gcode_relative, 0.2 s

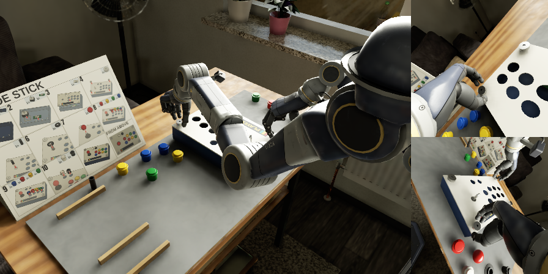R 357 -132 82, 0 -2 -100, 83 56 -1, 32, tips 15 24 124, 24 71 125, 6 70 125, -10 41 61, -22 40 55. L 622 31 85, 0 -1 -100, -96 28 0, 33, tips 15 -23 124, 24 -70 125, 7 -70 125, -10 -40 60, -22 -40 55. Base. Camera -35 630 715, 53 -58 -62, -73 -68 2

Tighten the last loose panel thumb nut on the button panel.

T1 G91 G1 X-0.2 Y0.0 Z0.0 A0.1 B0.1 C19.9 S29.5
T1 M100 (thumb) 0.3 2.1 0.0
T1 M100 (index) 0.0 -1.2 0.0
T1 M100 (middle) 0.0 -2.3 0.0
T1 M100 (ring) 0.0 -2.2 4.4
T1 M100 (little) 0.4 -1.5 4.6
T2 G91 G1 X0.0 Y-0.1 Z0.1 A0.0 B0.4 C19.8 S30.1
T2 M100 (thumb) -0.4 -1.4 0.1
T2 M100 (index) 0.0 2.5 0.0
T2 M100 (middle) 0.0 1.2 0.0
T2 M100 (ring) 0.1 0.2 3.7
T2 M100 (little) 0.3 1.5 4.6
